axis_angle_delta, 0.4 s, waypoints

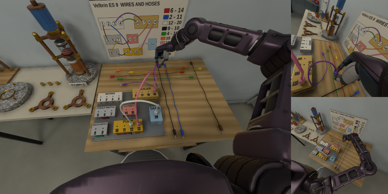R 531 -109 166, -17 15 -97, 69 73 0, 2, tips 12 28 104, 14 47 106, 6 38 53, -9 36 47, -18 35 43. Base. Head -5 57. Camera 121 -8 518, 54 -4 -84, -8 -100 0

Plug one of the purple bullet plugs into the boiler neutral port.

position: -2.6 6.9 -0.2; rotation: 0.51 0.63 0.59 18.3; gripper: 0.0; thumb: 0.4 1.5 -0.5; index: 0.3 -1.5 -0.6; middle: 0.0 0.0 0.0; ring: 0.0 0.0 0.0; little: 0.1 -0.1 0.1
base: 0.0 0.0 0.0
head: -0.1 0.0
